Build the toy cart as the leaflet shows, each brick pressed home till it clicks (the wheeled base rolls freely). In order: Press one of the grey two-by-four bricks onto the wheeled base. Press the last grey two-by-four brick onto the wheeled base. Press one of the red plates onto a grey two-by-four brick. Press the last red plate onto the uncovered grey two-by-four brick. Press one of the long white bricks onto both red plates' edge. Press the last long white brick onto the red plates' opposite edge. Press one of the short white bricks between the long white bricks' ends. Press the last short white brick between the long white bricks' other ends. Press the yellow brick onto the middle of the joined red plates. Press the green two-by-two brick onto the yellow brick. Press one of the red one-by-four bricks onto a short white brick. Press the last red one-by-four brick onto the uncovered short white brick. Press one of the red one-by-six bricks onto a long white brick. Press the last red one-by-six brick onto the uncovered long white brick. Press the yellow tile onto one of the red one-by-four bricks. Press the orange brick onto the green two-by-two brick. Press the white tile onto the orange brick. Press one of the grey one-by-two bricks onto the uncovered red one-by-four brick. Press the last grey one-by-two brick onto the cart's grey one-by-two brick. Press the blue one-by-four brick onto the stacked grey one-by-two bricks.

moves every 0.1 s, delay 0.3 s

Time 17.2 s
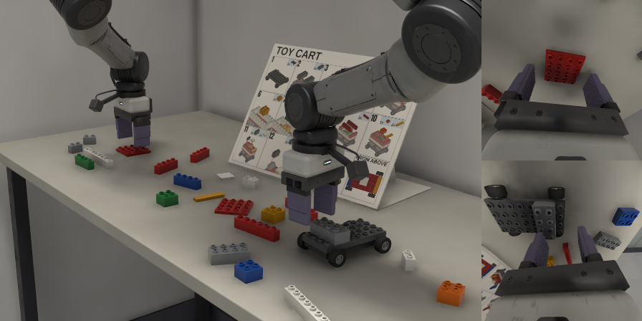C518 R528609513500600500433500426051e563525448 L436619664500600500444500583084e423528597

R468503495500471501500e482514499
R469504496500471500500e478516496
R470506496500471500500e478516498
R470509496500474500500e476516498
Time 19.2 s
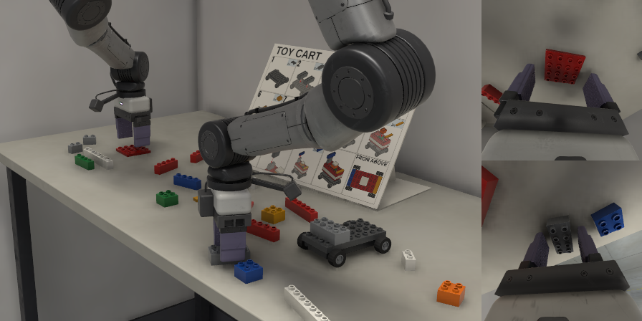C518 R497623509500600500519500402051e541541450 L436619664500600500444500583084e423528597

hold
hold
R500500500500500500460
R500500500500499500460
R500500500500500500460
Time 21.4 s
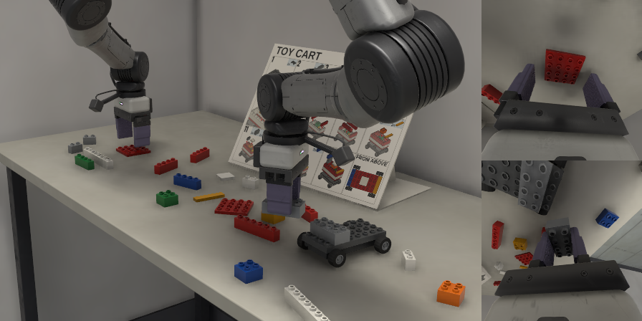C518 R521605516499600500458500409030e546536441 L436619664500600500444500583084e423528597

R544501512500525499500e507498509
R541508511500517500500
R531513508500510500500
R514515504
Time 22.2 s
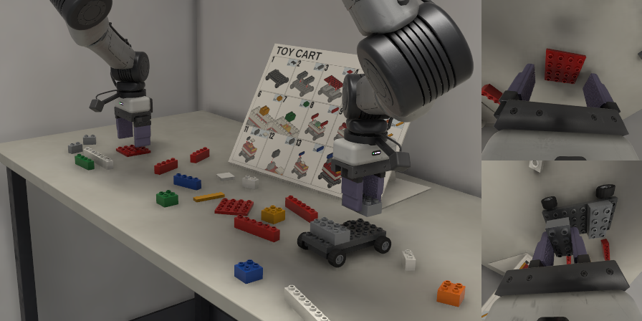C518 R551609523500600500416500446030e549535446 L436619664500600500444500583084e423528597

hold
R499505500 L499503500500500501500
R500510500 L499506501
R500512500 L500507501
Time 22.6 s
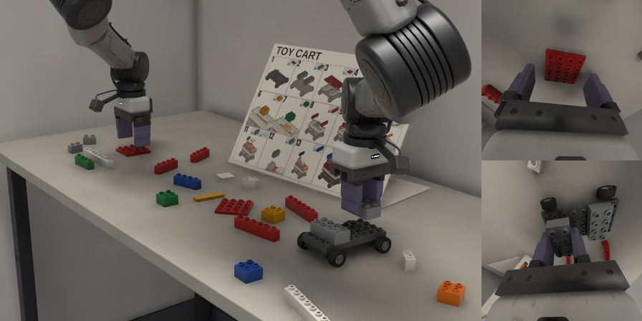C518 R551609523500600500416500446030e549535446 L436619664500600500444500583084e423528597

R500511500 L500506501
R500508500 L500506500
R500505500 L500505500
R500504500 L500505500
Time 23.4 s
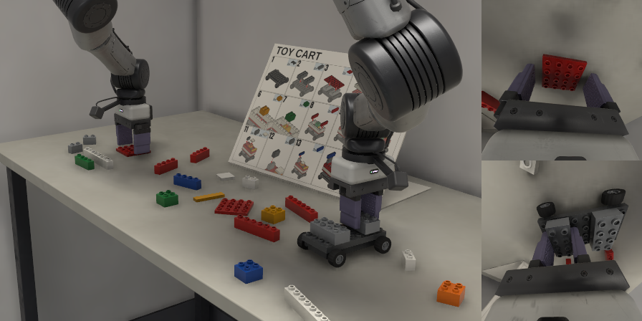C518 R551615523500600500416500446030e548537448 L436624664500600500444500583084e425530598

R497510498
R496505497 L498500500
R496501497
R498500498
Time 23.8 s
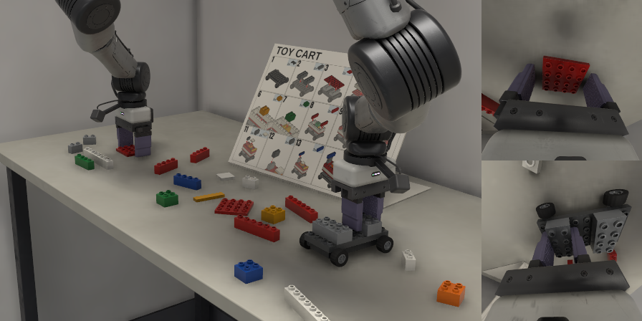C518 R552616524500600501416500446030e547537449 L436626664500600500444500583084e426530599

R500499500 L500500500
hold
hold
R500500500
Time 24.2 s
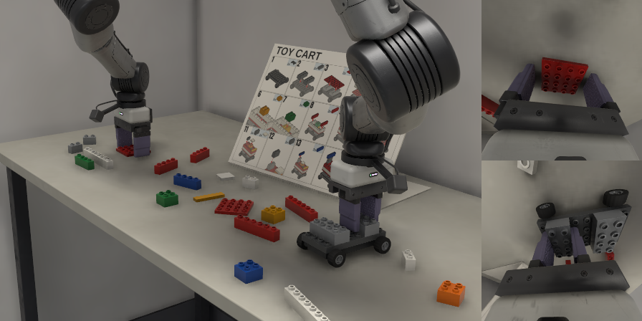C518 R551616523500600500416500446030e547537448 L436625664500600500444500583084e426530599

L500499500
L500492500
L500484500
L499470502
L499458505
L498451510
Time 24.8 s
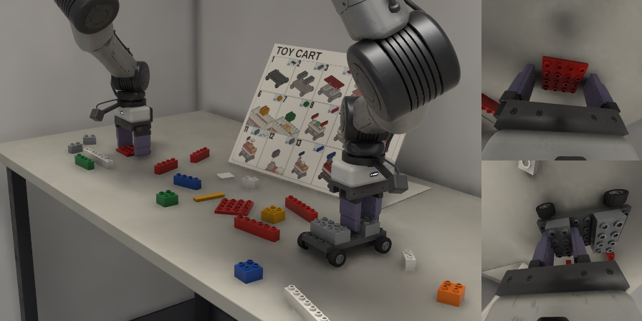C518 R551616523500600500416500446030e547537448 L436623664499600500444500583084e424529598

L498450514e482482501
L498451518e485483506
L498453520
L498459521e492487512
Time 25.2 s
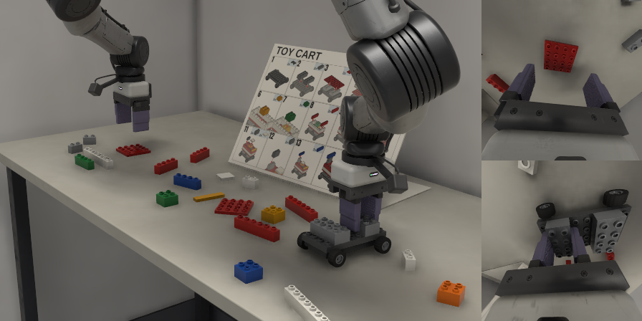C518 R551616523500600500416500446030e547537448 L435605667499600500444499583084e416521596

L498468519e501499509
R500500499499500500500 L499481515e504503507
L499491510
R500500500 L499497505
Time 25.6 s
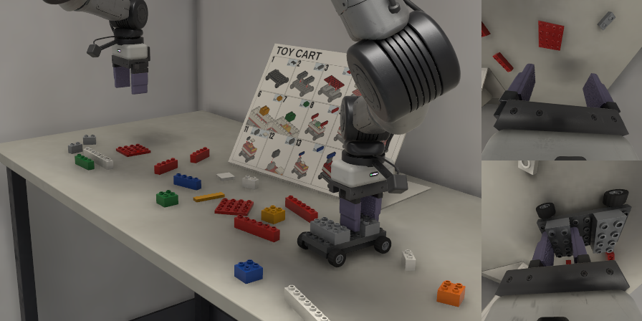C518 R551616523500600500416500446030e547537448 L434587674499600500444499583084e412516600

hold
hold
hold
hold
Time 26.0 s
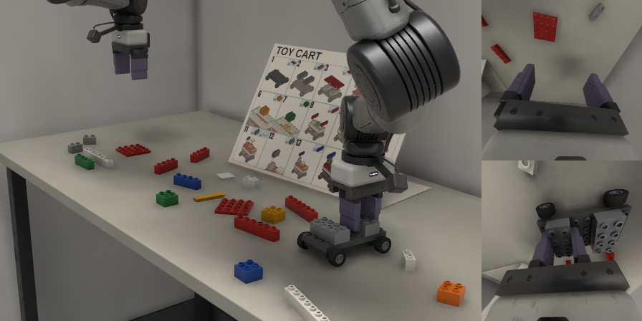C518 R551616523500600500416500446030e547537449 L434582679500600500444500583084e413516602

hold
L500500501501499500500
L499500502502497500500
L499501503503496501500
L499502504505494502500e500501498
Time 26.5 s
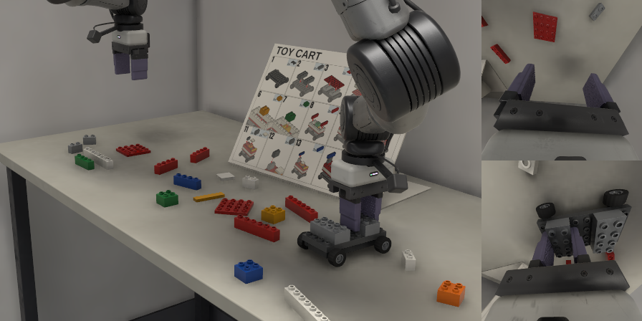C518 R551616523500600500416500446030e547537449 L434582679500600500444500583084e413516602

L499503506506492502500e500501497
L498502507508491502500e501502496
L498502508510489502500e501503494
L498502510511488501500e501503494
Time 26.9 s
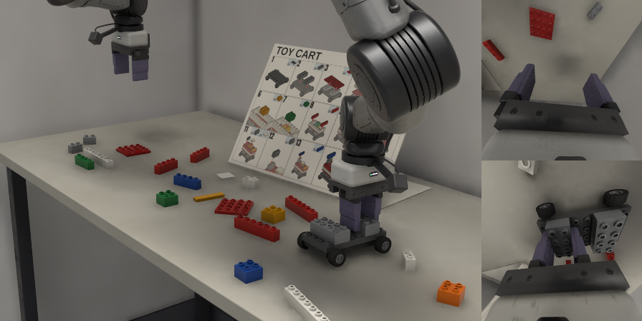C518 R551616523500600500416500446030e547537449 L433582680497600506438494578084e413517601

L499501511512487500500e502504494
L500500512514486500500e502504492
L501499512516485499500e503505491
L502497513517485497500e503505491
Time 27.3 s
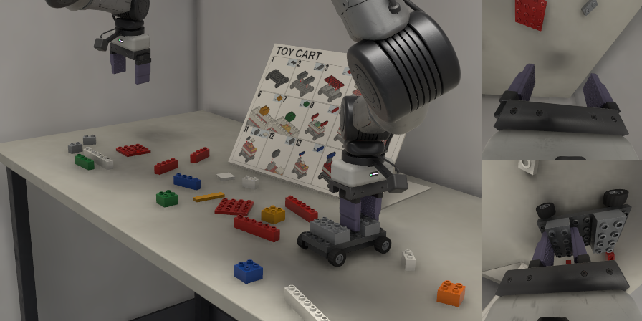C518 R551616523500600500416500446030e547537449 L432583684493598520426482565084e414518599

L503495514518486496500e503505491
L505494514520486494500e503505490
L507492513521486491500e504505489
L510490512521487489500e504506488
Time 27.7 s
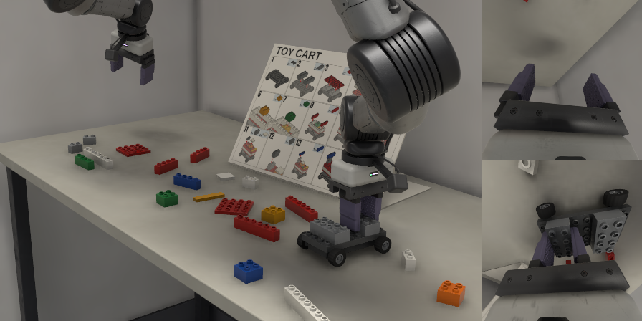C518 R551616523500600500416500446030e547537449 L433582690489591541413471541084e415520595

L513487511521489487500e505506488
L517485510521491485500e505506488
L519484508521493483500e505505488
L523482505520495480500e505506487
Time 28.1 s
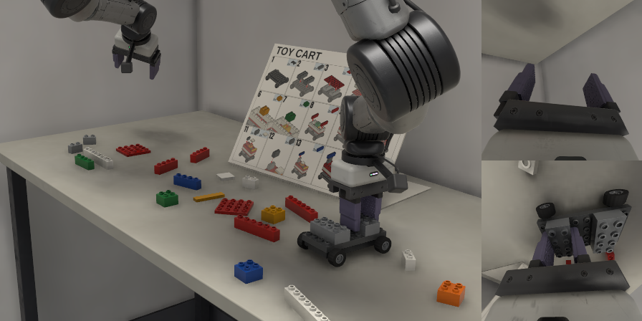C518 R551616523500600500416500446030e547537449 L436579695490578562405474516084e416522591

L526479504520499479500e506506487
L529476503520504480500e505505489
L530472502520509483500e504503491
L529472501518515489500e502502494
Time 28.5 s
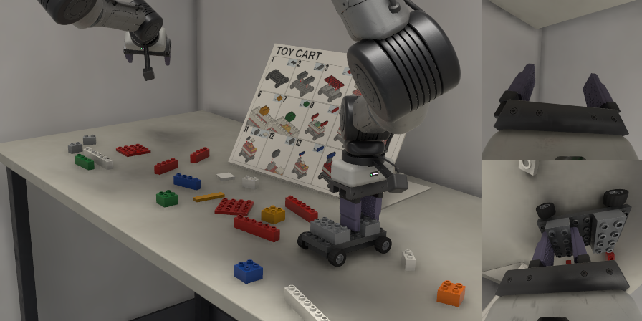C518 R551616523500600500416500446030e547537449 L444572698499557582400497501084e419525586

L529474500516520496500e501500498
L527479497514523502500e499499501
L527486493510524505500e498499502
L525495488506524507500e498499503
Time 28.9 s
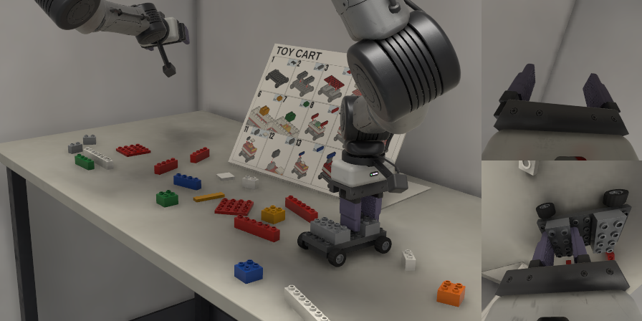C518 R551616523500600500416500446030e547537449 L457561699522529593403520517084e420526582

L523503484502525510500e499498503
L519511481498524512500e499499503
L514518479495522514500e499499503
L508523478492521515500e498498503
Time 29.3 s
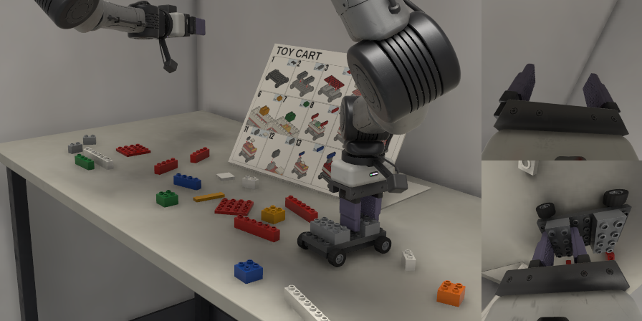C518 R551616523500600500416500446030e547537449 L469555696552518584415509551084e419526583

L501526478489518517500e498498503
L494529478487515518500e498498503
L488530478486512519500e498498503
L482529480485510520500e498498503
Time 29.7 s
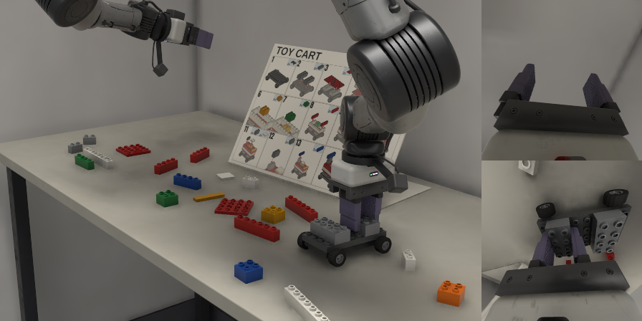C518 R551616523500600499416500446030e547537449 L475563686573538557439499579084e419525584

L477528481485507521500e498498503
L472525483486504521500e498498502
L470521485487502521500e498499502
L469518486488500520500e498499503
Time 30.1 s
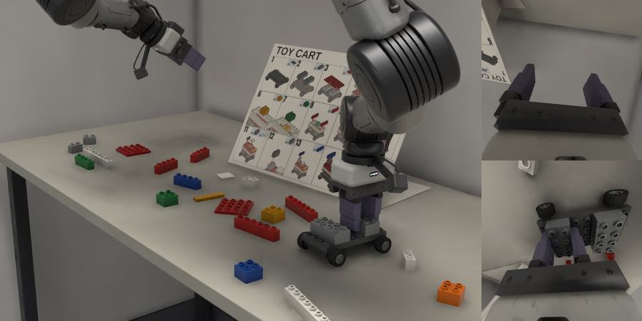C518 R551616523500600500416500446030e547537449 L469576677565568533453501588084e418524585

L469514488489499520500e499498502
L469511489490498519500e499498502
L471508491491497517500e499499502
L473506492492496515500e499500502
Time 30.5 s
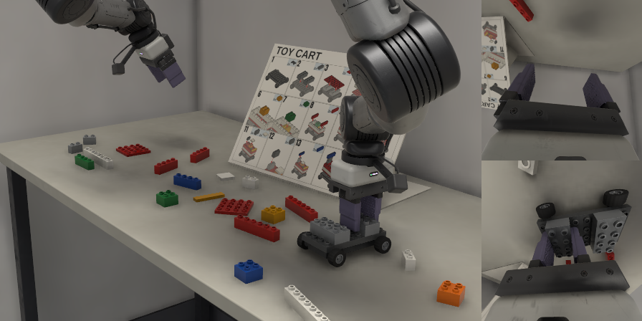C518 R551616523500600500416500446030e547537449 L456585670541590517454504589084e417523586

L476503493493496514500e499499502
L479501494495496512500e499499501
L482500496496497510500e500499501
L486501496497498508500e500500501
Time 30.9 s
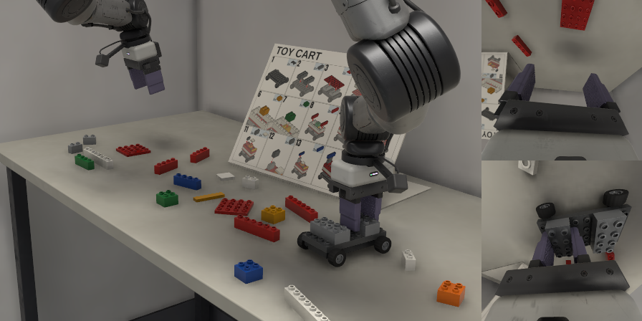C518 R551616523500600500416500446030e547537449 L444588666517598506449504586084e417523586

L491500498498498506500e500500501
L494500498499498504500
hold
hold
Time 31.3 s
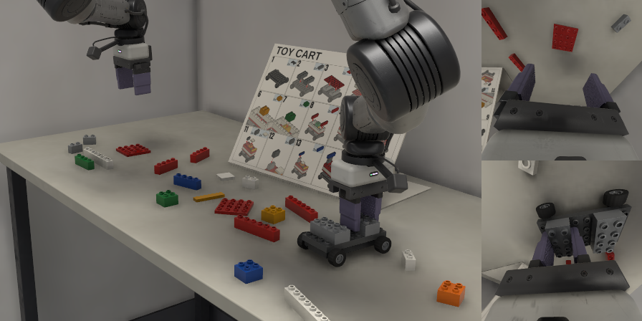C518 R551616523500600500416500446030e547537449 L437588664502600501445501583084e417523587

hold
R500500500500500500517
hold
hold
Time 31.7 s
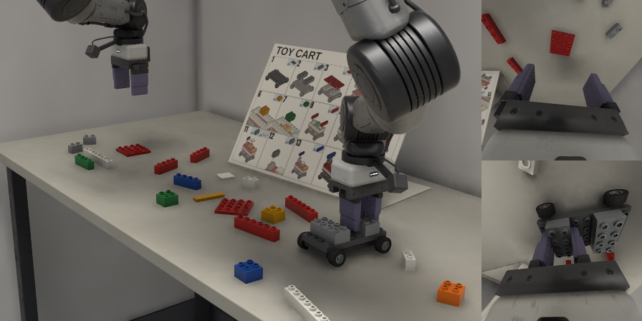C518 R551616523500600500416500446030e547537449 L435588664500600500443500583084e417523586

hold
hold
hold
hold
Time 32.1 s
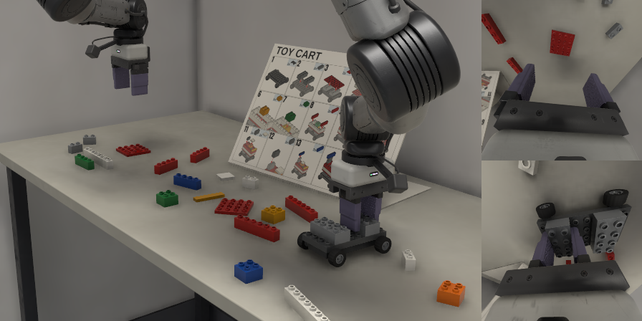C518 R551616523500600500416500446033e547537449 L435588664500600500444500583084e417523586

hold
R500497500 L500502500
R500490500 L500507500
R501483494 L500516500
R504479476500501500500 L500528500
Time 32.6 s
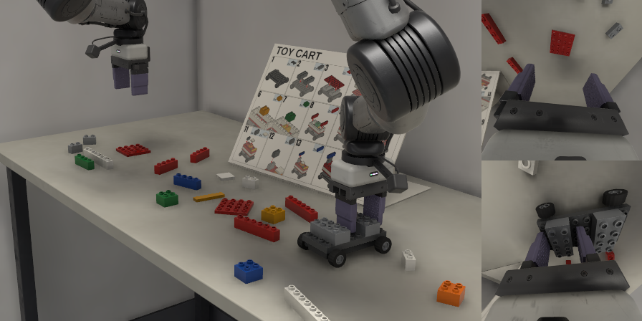C518 R551616523500600500416500446047e547537449 L435588664500600500444500583084e417523586

R506480456500503500500 L501538499499501500500
R503486444500504500500 L501543497
R496493441500505500500 L500542499
R488498441500505500500 L500537501
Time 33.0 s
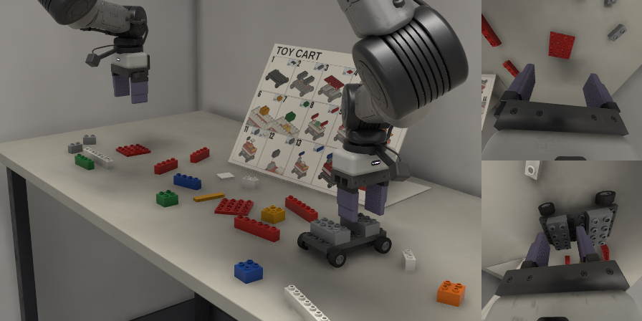C518 R552609517500600500415500447047e548532437 L435597664500600500444500583084e421527588

R481502443500505500500 L500529501
R475504446500505501500 L500520499
R469507450500505501500e477480463 L499511500
R463510454500505500500e475482469 L500504501
